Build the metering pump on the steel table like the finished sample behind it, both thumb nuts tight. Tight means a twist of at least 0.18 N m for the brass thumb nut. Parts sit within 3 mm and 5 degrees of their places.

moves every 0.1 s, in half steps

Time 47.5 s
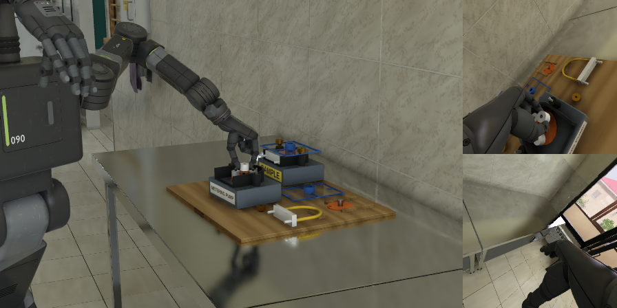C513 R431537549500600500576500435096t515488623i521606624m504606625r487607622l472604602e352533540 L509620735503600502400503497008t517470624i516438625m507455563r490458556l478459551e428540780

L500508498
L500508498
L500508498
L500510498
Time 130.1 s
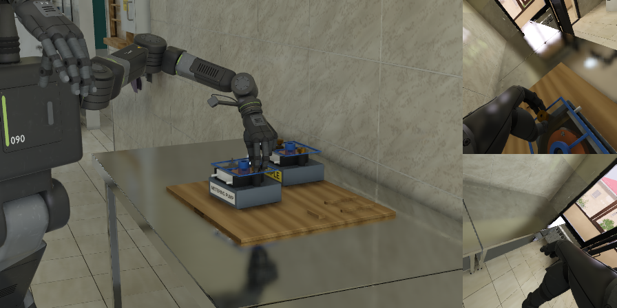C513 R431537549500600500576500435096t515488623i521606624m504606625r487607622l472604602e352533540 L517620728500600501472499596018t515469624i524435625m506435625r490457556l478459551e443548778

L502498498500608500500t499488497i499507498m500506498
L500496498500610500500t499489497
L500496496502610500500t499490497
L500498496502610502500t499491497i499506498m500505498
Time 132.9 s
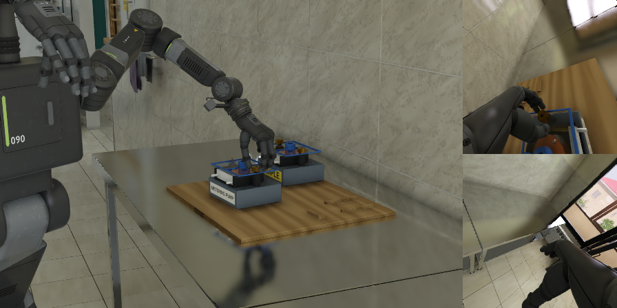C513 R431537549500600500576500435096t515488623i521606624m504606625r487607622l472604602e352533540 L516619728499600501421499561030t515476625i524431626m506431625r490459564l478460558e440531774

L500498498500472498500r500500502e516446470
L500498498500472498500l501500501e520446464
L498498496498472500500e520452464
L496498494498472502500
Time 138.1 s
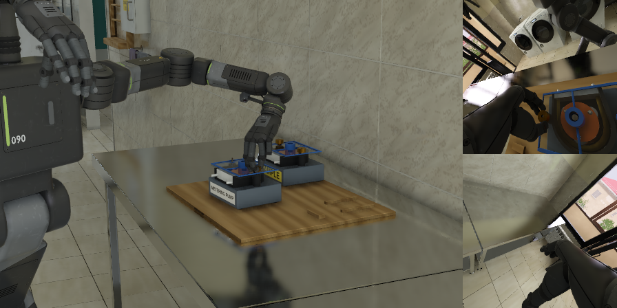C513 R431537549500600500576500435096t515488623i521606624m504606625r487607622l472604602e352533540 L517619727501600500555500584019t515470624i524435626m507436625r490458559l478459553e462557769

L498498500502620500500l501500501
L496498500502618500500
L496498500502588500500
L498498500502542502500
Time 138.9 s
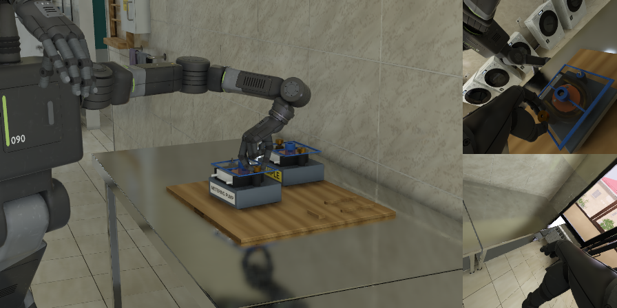C513 R431537549500600500576500435096t515488623i521606624m504606625r487607622l472604602e352533540 L517620727500600499598500518019t514469624i524435625m507436625r490459560l479459554e474561758

L498498500502482500500t500499500i500501500m500501500
L498498500500462500500t500501500i500499500m500499500
L498498502500428498500t500502500i500498500m500498500
L498498502500402498500t501502500i500497500m500498500
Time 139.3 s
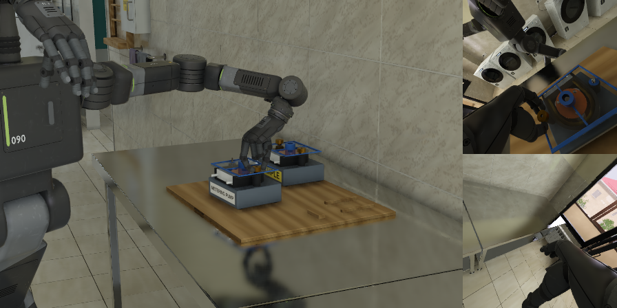C513 R432537549500600500576500435096t515488623i521606624m504606625r487607622l472604602e352533540 L517620727501600500591499543022t514471624i524434626m507435625r490459560l479459554e471560761

L496496502500388500500t501503500i500497500m500497500
L496496500498386500500t500503500i500497500m500497500e428474556
L496496498498384498500
L498496496498384498500m500499500l500500501
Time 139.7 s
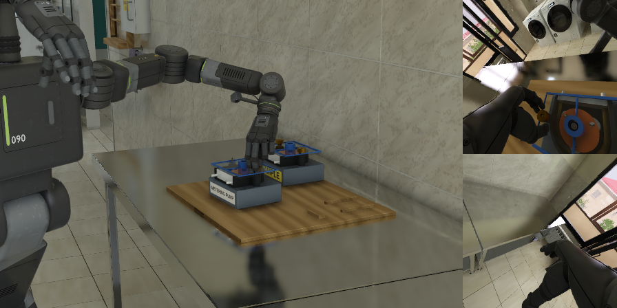C513 R431537549500600500576500435096t515488623i521606624m504606625r487607622l472604602e352533540 L517620728500600501525499597029t514474624i524430626m507430625r490459560l479459554e458555771

L496496498498386500500t501501500r500500502l500500502
L496496498498388500500t501501500r500501503
L496498498500390498500i500501500r500502503l500500502
L498498496500398498500t500501500r500501503
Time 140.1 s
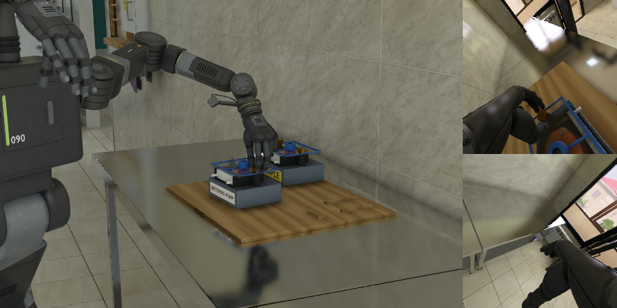C513 R431537549500600500576500435096t515488623i521606624m504606625r487607622l472604602e352533540 L517620728499600502459498591030t515475624i524430626m507430625r490460563l478460556e443546778

L498496494498422498500l500500502
L498496494498448498500
L500498496500460500500r500499501
L500498498500464500500l501501502
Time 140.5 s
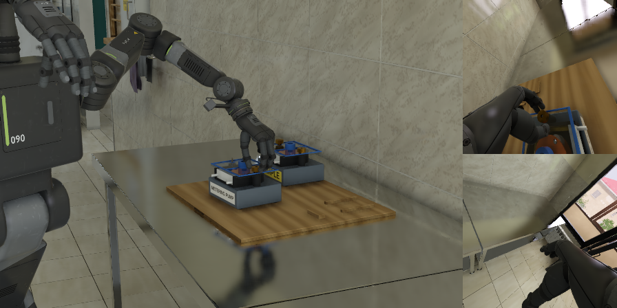C513 R431537549500600500576500435096t515488623i521606624m504606625r487607622l472604602e352533540 L516620727499600501424499565030t515475624i524431626m507431625r490460565l478460558e440534776

L500498498500464500500
L500496498500464498500l500501501e526424452
L498498494500474500500
L496498494498488500500
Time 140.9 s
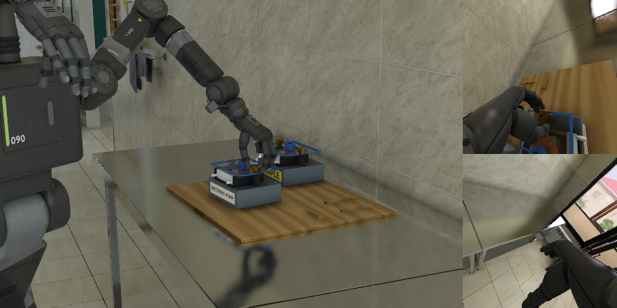C513 R431537549500600500576500435096t515488623i521606624m504606625r487607622l472604602e352533540 L516620727500600501412499547030t515475624i524431626m507431625r490460566l479461560e444520768

hold
hold
hold
L500498498
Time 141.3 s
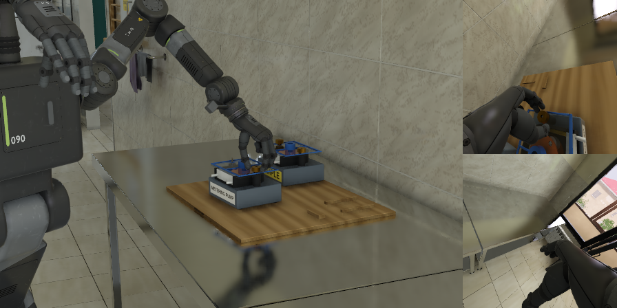C513 R431537549500600500576500435096t515488623i521606624m504606625r487607622l472604602e352533540 L516620727500600500411500546030t515475624i524431626m507431625r490459566l478461560e444520767

Lt500497500i500504500m500504500
L500498498500504500500t500495500i500506500m500505500
L498498498502508500500i500506500m500505500
L500498500500514500500t500496500i500506500m500505500
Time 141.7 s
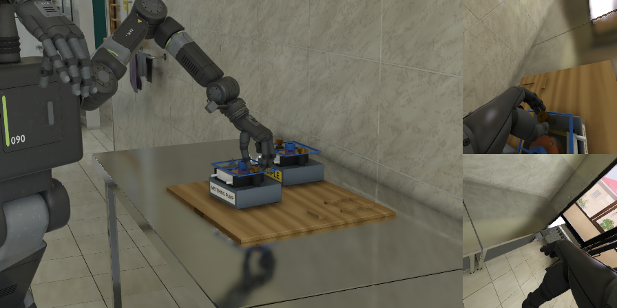C513 R431537549500600500576500435096t515488623i521606624m504606625r487607622l472604602e352533540 L516620727500600501413499549021t515472624i524436626m507435626r490459566l478461560e444522768

L500498500500522500500t500501500i500502500m500505500
L500500500500536500500t501495499i499504499m499503499
L498500500502548500500t501485496i499509497m499505497r500500498l501500498
L498500498500556500500t502481494i498511496m499506496r500500497
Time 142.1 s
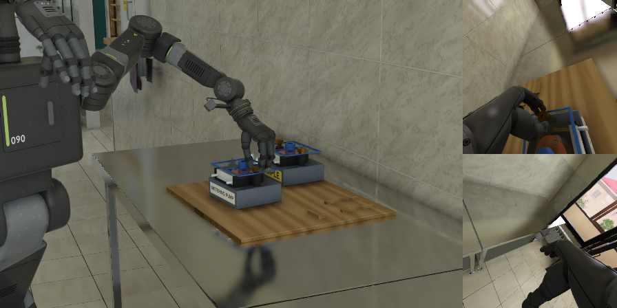C513 R431537549500600500576500435096t515488623i521606624m504606625r487607622l472604602e352533540 L517620727500600501428500570017t515470624i524436626m506438625r490459565l479461559e439535776

L498498498500560500500m500506497l501500497
L498498498500562500500t502482494i498514496m500508497r500500497
L498498498502560500500r500500497l501500497
L498496498502560500500
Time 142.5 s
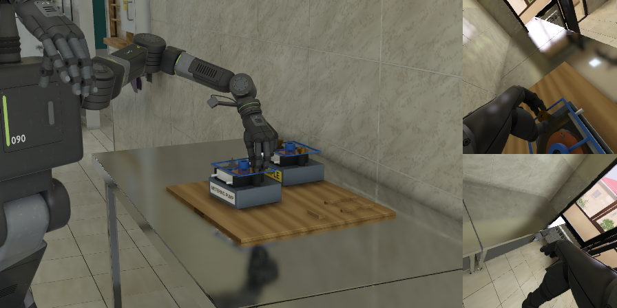C513 R431537549500600500576500435096t515488623i521606624m504606625r487607622l472604602e352533540 L517620727500600500458500591016t515469624i524436626m506439625r491460561l479461556e442547778

L498498498502560500500t501482494r499500497l500500498
L498498498500560500500t501480493i497515495l500500498
L498498498500558500500t501478493m500508497r500499497l500500498
L498498500500558500500t502478492r500499498l500499498
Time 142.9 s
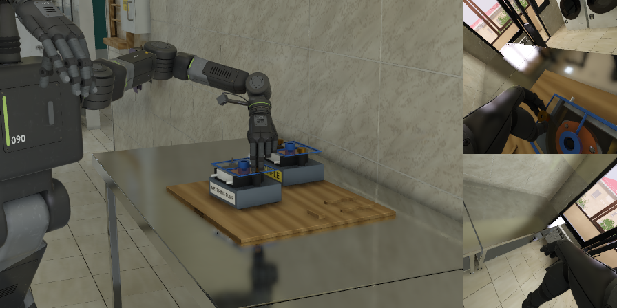C513 R431537549500600500576500435096t515488623i521606624m504606625r487607622l472604602e352533540 L517620727500600500498500600016t515469624i524437626m506439625r490460558l479461553e450552776

L498498500502558500500i497515495r500499498
L498498498502560500500t502477491i497516494m500509496r499499499l500499499
L498498498502560500500l500499499
L498498500500560500500t502476491i497517494r500499499
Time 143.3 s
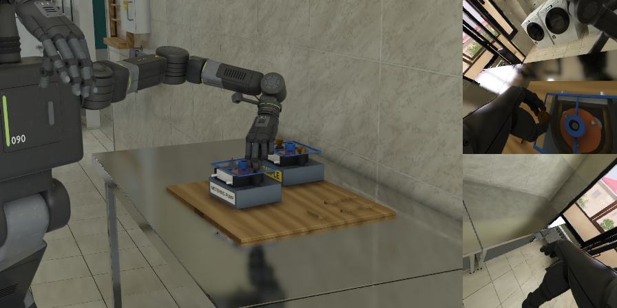C513 R431537549500600500576500435096t515488623i521606624m504606625r487607622l472604602e352533540 L517620727501600500543500590016t515469624i524437626m506439625r490458557l478459552e459556771

L498498500500558500500m500509496r500498499l500499499
L498498500502558500500
L498498500502560500500
L498498500502560500500
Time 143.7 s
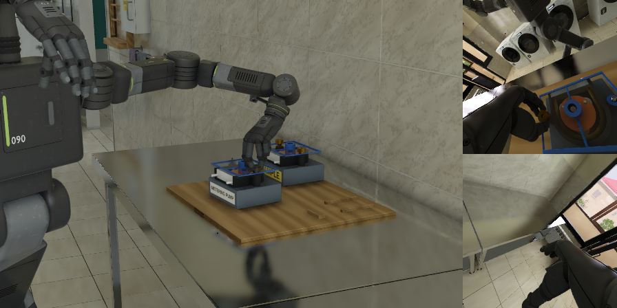C513 R431537548500600500576500435096t515488623i521606624m504606625r487607622l472604602e352533540 L517620727501600500575500566016t518469624i524436626m506440625r490457556l478458551e467558765

L498498500500558500500t498476491
L498498502500558500500
L498496502502560500500
L498496502502560500500t494477491m500507497
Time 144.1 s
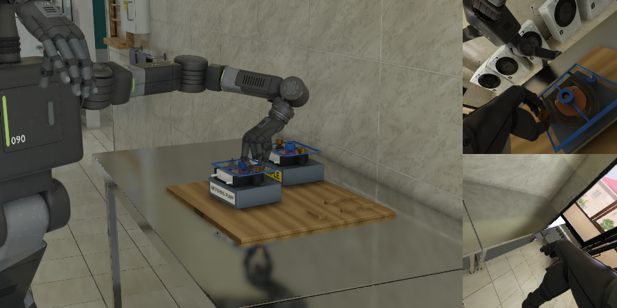C513 R431537548500600500576500435096t515488623i521606624m504606625r487607622l472604602e352533540 L517620726500600500595500531015t520468624i524435626m505440624r490457556l478458551e472561760

L496496502502556500500
L496496504500540500500
L496496504502524498500t491478491i497520493
L496498500500498500500
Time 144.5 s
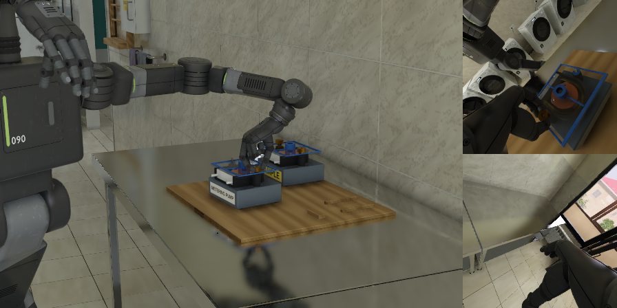C513 R432537548500600500576500435096t515488623i521606624m504606625r487607622l472604602e352533540 L517620726500600499600500507015t521468624i523435626m505441624r490457556l478458551e475562757

hold
Lt489478491i498519493
hold
hold
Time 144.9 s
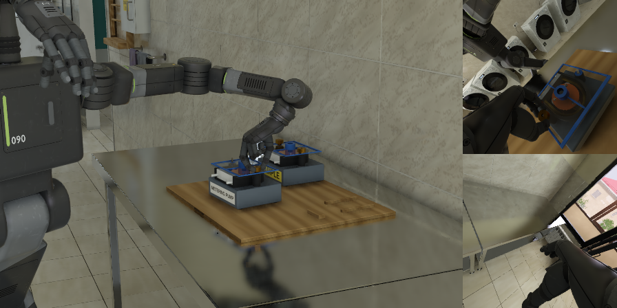C513 R432537549500600500576500435096t515488623i521606624m504606625r487607622l472604602e352533540 L517620726500600499599501512015t519468624i525436626m505441624r490457556l478458551e475562757

L498496500t495482494i497515495m501505498
L498494500t496493498i499505499m501502499
Lt500501500i500499500m500499500
L496492500t500501500i500499500m500499500
L496486500t500502500i500499500m500498500
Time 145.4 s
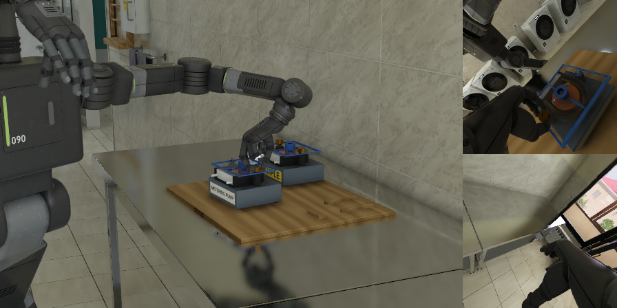C513 R431537549500600500576500435096t515488623i521606624m504606625r487607622l472604602e352533540 L517619726500600499599501512018t520470624i525434626m505439625r490457556l478458551e475562758

L498482500500498498500t499502500i499498500m500498500
L498480500500492498500t499504500i499495500m500494500r500501501l500500501
L498478500500482500500t497509500i499492499m500489500r500502504l500502504
L498478508500466500500t497507500i500494499m501490500r500501503l500501503
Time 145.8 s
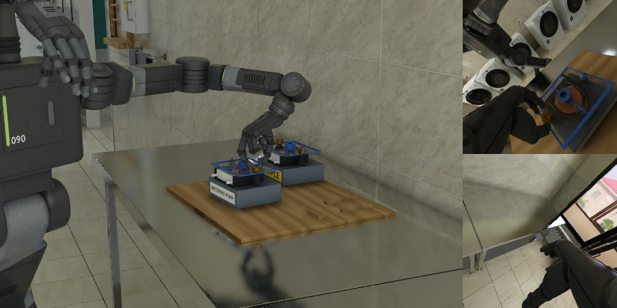C513 R431537549500600500576500435096t515488623i521606624m504606625r487607622l472604602e352533540 L517616727500600499598500520033t518477624i524428626m505430625r490458558l478459553e474561758

L498480520500450500500t497505500i500497499r500501506l501502505
L498486530500438500500m501498500l501500503
L496490536500432500500l500500503
L496492538500430500500t499500500r500500502l500500502
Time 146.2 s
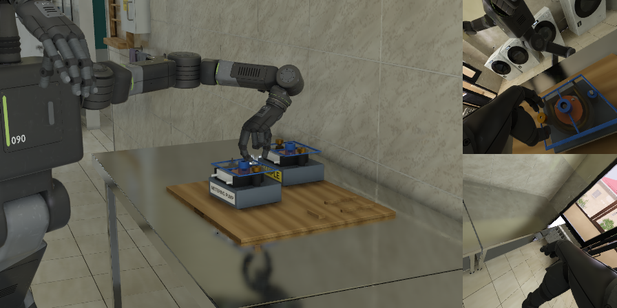C513 R431537549500600500576500435096t515488623i521606624m504606625r487607622l472604602e352533540 L517613733500600500580500560038t516480624i524426625m506427625r490459563l478460557e468558764

L496494538498430500500r500500502
L498494538498430500500r500500502
L498494538500432500500l501500501
L498494538500432500500r500501501e442488534
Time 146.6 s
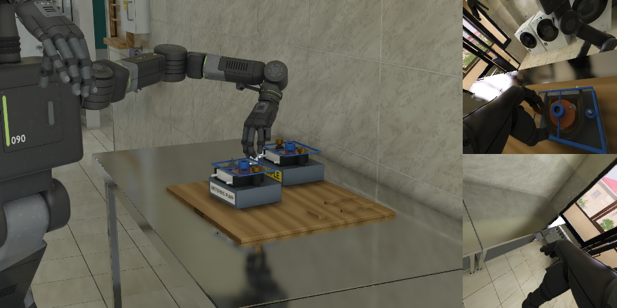C513 R431537549500600500576500435096t515488623i521606624m504606625r487607622l472604602e352533540 L517613741500600499543501590038t515480624i524426625m506427625r490459565l478460559e458554771

L496496538500430500500r500501501
L496496538498430500500l500501501
L498496540500430500500
L498498538500430500500
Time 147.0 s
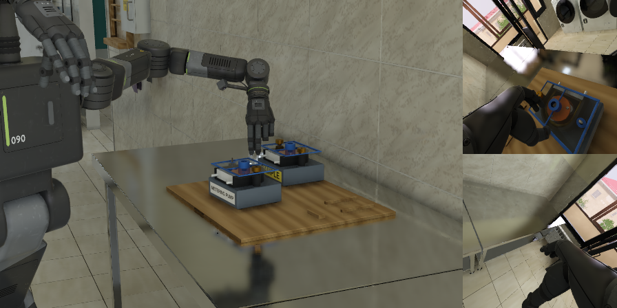C513 R431537549500600500576500435096t515488623i521606624m504606625r487607622l472604602e352533540 L516612749500600499495501600038t515480624i524426625m506427625r490460566l478461560e445551777

L498498536500430500500
L498498538500430500500
L498496538500432500500
L498496538500430500500
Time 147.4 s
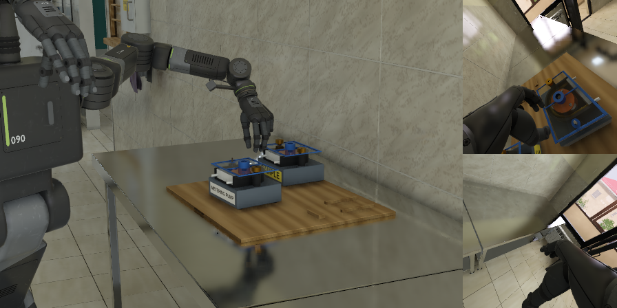C513 R431537549500600500576500435096t515488623i521606624m504606625r487607622l472604602e352533540 L516612757500600499449501586038t515480624i524426625m506427625r490460566l478461560e433547781

L498498536500430500500
L500498536500430500500e460452496
L500498536500430500500e470442490
L500498536500430500500e482434484
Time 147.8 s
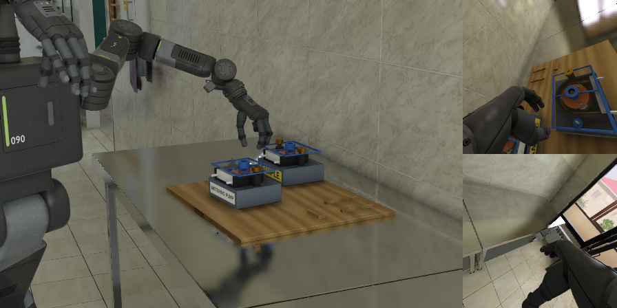C513 R431537549500600500576500435096t515488623i521606624m504606625r487607622l472604602e352534540 L516612764500600499418501557038t515480624i524426625m506427625r490460566l478461560e425538780

L500498536500430500500e496426476
L500500536500430500500e516414462
L500502536500430500500e540404446
L500504536500430500500
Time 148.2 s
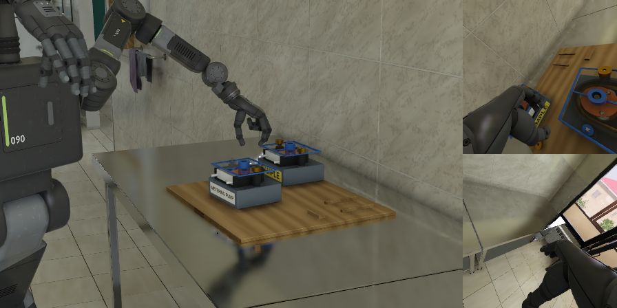C513 R431537549500600500576500435096t515488623i521606624m504606625r487607622l472604602e352534540 L515613773500600499400501505038t515480624i524426625m506427625r490460566l478461560e428521773

L500504536500430500500
L500506536502430500500
L500508534502432500500
L498510534500432500500e618468390
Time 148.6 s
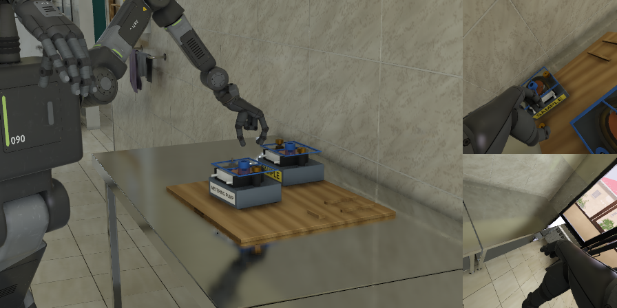C513 R431537549500600500576500435096t515488623i521606624m504606625r487607622l472604602e352533540 L515615781501600499409501458038t515480624i524426625m506427625r490460566l478461560e447506755

L498512534500432502500e618492388
L498514534500430502500e614512390
L498516534500428500500e604530400
L498518532500428500500e590542412
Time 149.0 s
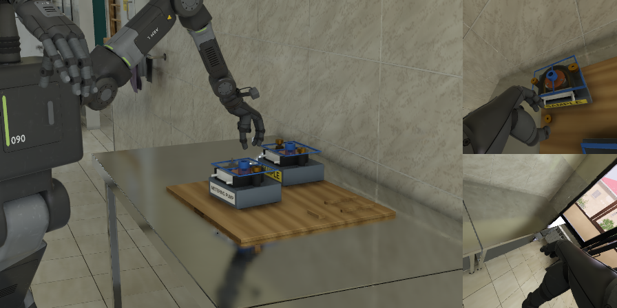C513 R431537549500600500576500435096t515488623i521606624m504606625r487607622l472604602e352533540 L515618788501600499439500421038t515480624i524426625m506427625r490460566l478461560e469507734

L498522530500430502500
L496526528500428502500
L496526526500430500500e548554468
L496526522502434500500e534548488
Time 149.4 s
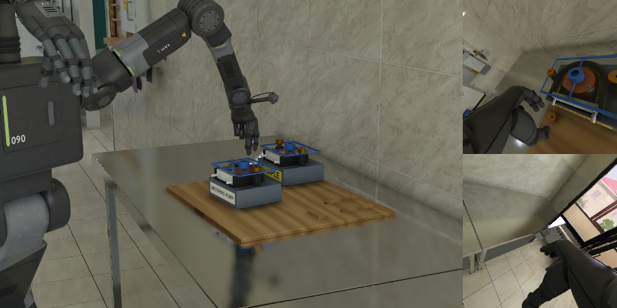C513 R431537549500600500576500435096t515488623i521606624m504606625r487607622l472604602e352533540 L515623792501600498478499402038t515480624i524426625m506427625r490460566l478461560e482518723

L498524518502442500500e522540506
L498530516500454500500e516540518
L498538514500466500500e512542528
L496550512500480500500e510544530
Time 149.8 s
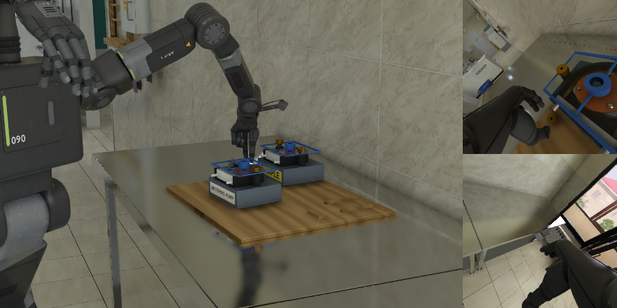C513 R431537549500600500576500435096t515488623i521606624m504606625r487607622l472604602e352533540 L515631796500600499514499401038t515480624i524426625m506427625r490460566l478461560e485526726

L498554508e506540530
L498538504e504528522
hold
hold
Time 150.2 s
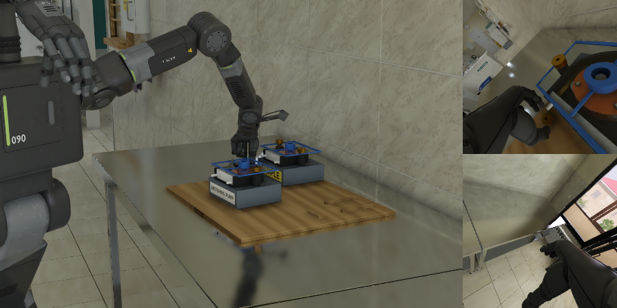C513 R431537549500600500576500435096t515488623i521606624m504606625r487607622l472604602e352533540 L515638797501600499515499401038t515480624i524426625m506427625r490460566l478461560e486531730

L498496498
hold
hold
L500508500t500498500i500502500m500502500
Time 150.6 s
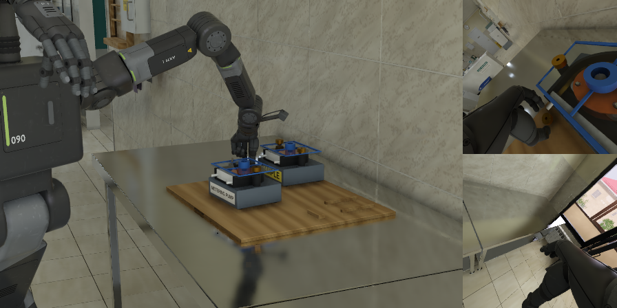C513 R431537549500600500576500435096t515488623i521606624m504606625r487607622l472604602e352533540 L515638797501600499515499401038t515479624i524426625m506427625r490460566l478461560e486531730

L500516498502500502500t500495500i500505500m500504500
L498520498m500504500e504518506
L498520498t500496500i500505500m500504500e500514512
L498514498t500496500i500505500m500504500e498510514
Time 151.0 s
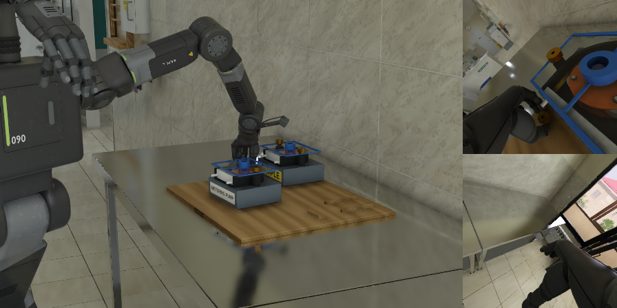C513 R431537549500600500576500435096t515488623i521606624m504606625r487607622l472604602e352533540 L515642797500600500515500401027t515474624i524432625m506432625r490460566l478461560e487534731

L500508498i500505500m500504500e498506510
Lt500496500i500505500m500504500e496502510
L498500498t500496500i500505500m500504500
Lt500496500i500501500m500505500
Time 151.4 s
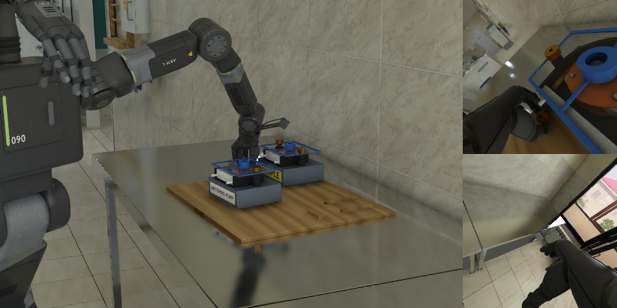C513 R431537549500600500576500435096t515488623i521606624m504606625r487607622l472604602e352534540 L515643797500600500515500401020t515471624i524437626m506436625r490460566l478461560e486535733

Lt500498499i499501499m500501499
Lt500493498i499503499m500502499r500500498l501499498
Lt500491497i499504498m500503498r500500497
Li500504499r500500497l501500497
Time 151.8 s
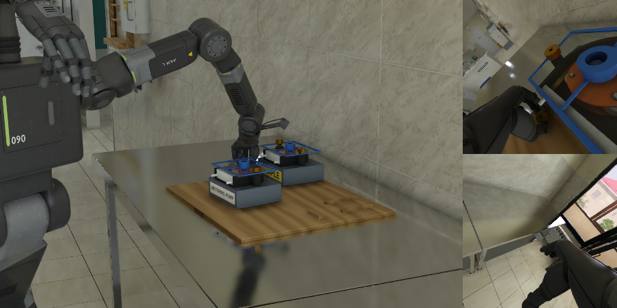C513 R431537549500600500576500435096t515488623i521606624m504606625r487607622l472604602e352533540 L515644797500600500515500401018t515470624i524437625m506436625r490460564l479460558e487535733

L498484500i499505499m500504499r500500497l501500497e492488508
L498460500r500500497e482466512
L498430496500502500500i499505499r500500497l500500498e474442504
L494408488500506500500t501492498r500500497l500500498
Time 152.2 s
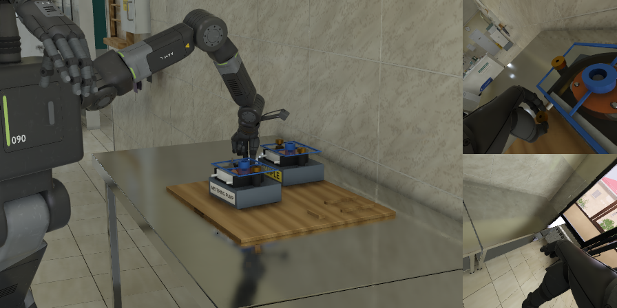C513 R431537549500600500576500435096t515488623i521606624m504606625r487607622l472604602e352533540 L515635797500600500514500401018t515470624i524438625m506436625r490460560l479461555e484529734

L490400476500508500500
L484402460500508500500t501490498m500505498r500499497l500499498
L478416442500510500500t501489497i499506498l500499498
L470436426500510500500t501488497m500506497
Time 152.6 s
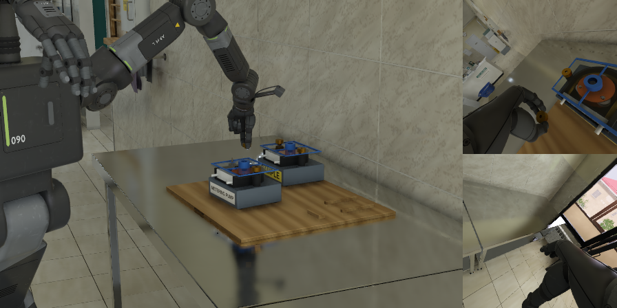C513 R431537549500600500576500435096t515488623i521606624m504606625r487607622l472604602e352534540 L512617788500600500507500400018t515470624i524438625m506436625r490459557l479460552e477512727

L466460412500510500500r500499499l500499499e470440444
L464480404500508502500l500499499e468450460
L464494400500508502500e456456498
L464502404500508500500m500505498r499499499l500499499e450462528
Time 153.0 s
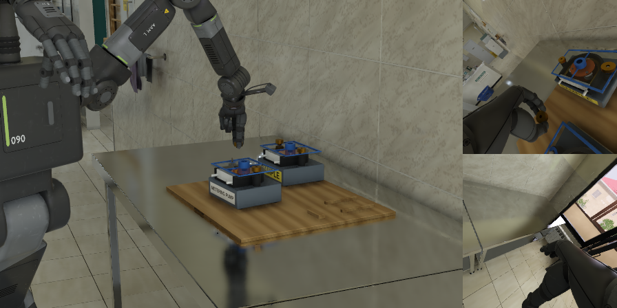C513 R431537548500600500576500435096t515488623i521606624m504606625r487607622l472604602e352533540 L506613771499600501502501400017t515470624i524438625m506437625r490459557l478459551e470501718

L468506416500508498500e458474534
L474510434498506500500e480490522
L484512458498504500500e494498512
L494506480e498502508
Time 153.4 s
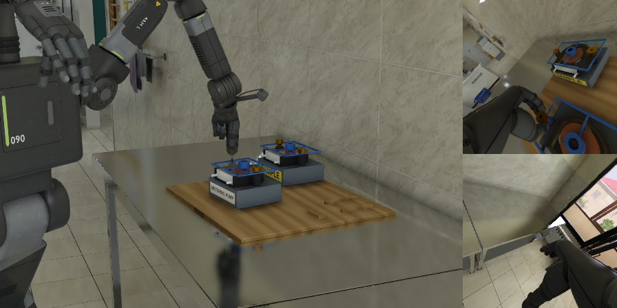C513 R431537549500600500576500435096t515488623i521606624m504606625r487607622l472604602e352533540 L501616757500600500498500400017t515470624i524438625m506437625r490458556l478458551e465498723

hold
L498498500500500502500
hold
hold
hold
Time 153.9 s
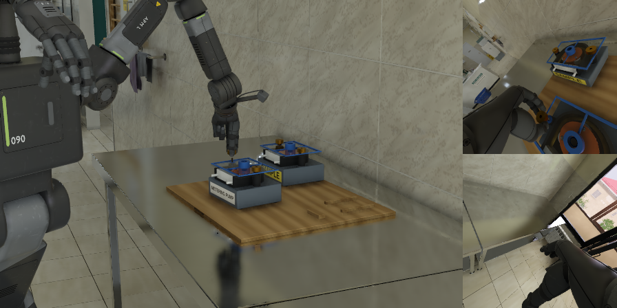C513 R431537549500600500576500435096t515488623i521606624m504606625r487607622l472604602e352533540 L501616757500600500497500400017t515470624i524438625m506437625r490458556l478458551e465498723

L500500498e500502508
L500502498500500498500e498504516
L500506498e498506522
L498508500e500508522
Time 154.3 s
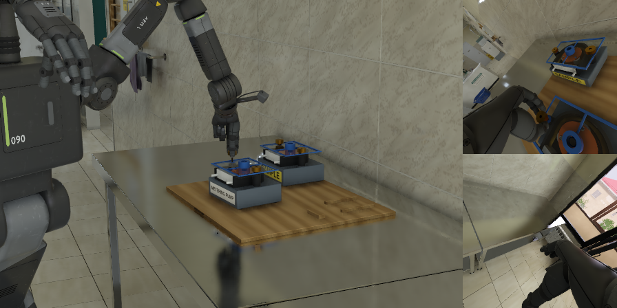C513 R431537549500600500576500435096t515488623i521606624m504606625r487607622l472604602e352533540 L501617757500600500498500400017t515470624i524438625m506437625r490458556l478458551e464499726

L498508500e500510522
L500508498e500510522
L500508498e500512522
L498508498e500510522
